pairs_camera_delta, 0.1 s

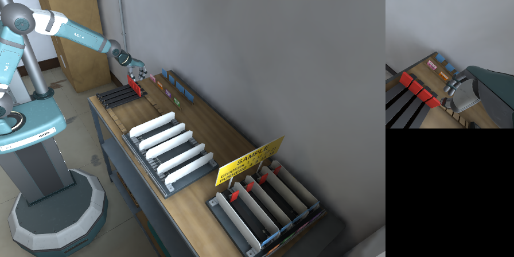R -287 -260 1352, -8 70 71, 80 -38 46, 15, tips 15 32 124, 23 62 125, 7 62 125. Base. Camera 948, 7 -70 -72

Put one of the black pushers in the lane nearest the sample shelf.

position x=+0 y=+0 z=+0 rotation rx=-0.1 ry=+0.1 rz=+0.0 grip=+1 thumb thumb_x=+0 thumb_y=+0 thumb_z=+0 middle middle_x=+0 middle_y=+0 middle_z=+0 | base forward=+11 left=+0 turn_left=+0.0
